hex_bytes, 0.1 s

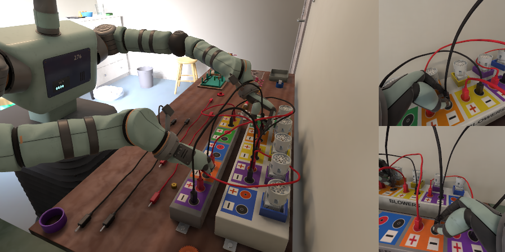R 35 368 417, 36 81 46, 79 0 -62, 2, tips 13 29 105, 14 49 106, 6 38 53. L 203 344 548, -19 81 -56, -95 0 32, 1, tips 11 -29 105, 15 -47 106, 5 -38 52. Base. Camera 437, -1 51 86, 100 1 0

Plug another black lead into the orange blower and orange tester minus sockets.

800800800800800800FFF800800800800800800800800800800800800800800800FFF800800800800800800800800800800800800
